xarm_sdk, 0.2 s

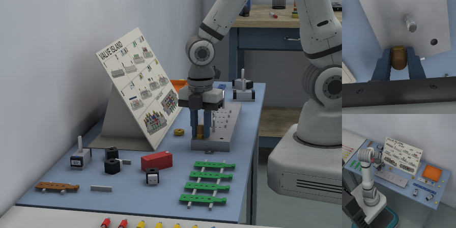R 356 171 45, 0 0 -100, -100 2 0, 23. Camera -178 1516 566, 40 -86 -31, -91 -41 -2
arm.set_servo_cartesian([355.6, 171.1, 44.5, 179.8, -0.1, -90.9])
arm.set_gripper_position(180)

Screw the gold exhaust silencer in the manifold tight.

arm.set_servo_cartesian([355.5, 171.2, 44.3, 180.3, -0.2, -104.4])
arm.set_gripper_position(2)
